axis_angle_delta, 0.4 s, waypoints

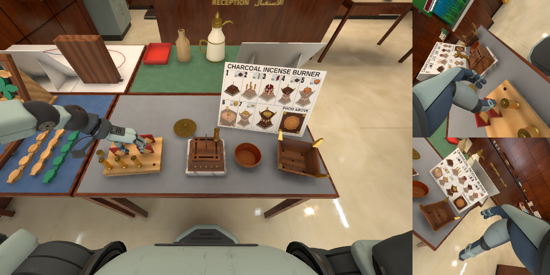R 304 -471 419, 0 0 -100, 100 0 0, 81, tips 13 -11 103, 20 89 104, 5 90 105, -9 34 55. L 416 260 156, 1 0 -100, -17 99 0, 37, tips 13 -14 105, 20 -64 105, 5 -64 105, -9 -33 55. Base. Head 0 55. Camera 124 1 657, 57 0 -82, 0 -100 0

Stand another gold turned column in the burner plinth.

right position: 0.1 0.0 0.0; thumb: 0.0 0.0 0.0; index: 0.0 0.0 0.0; middle: 0.0 0.0 0.0; ring: 0.0 0.0 0.0
left position: -0.6 2.2 -2.7; rotation: 0.88 0.48 -0.01 0.6; gripper: 3.7; thumb: 0.0 -0.1 0.0; index: 0.0 0.0 0.0; middle: 0.0 0.0 0.0; ring: 0.0 0.0 0.0
base: 0.0 0.0 0.0
head: -0.1 0.0
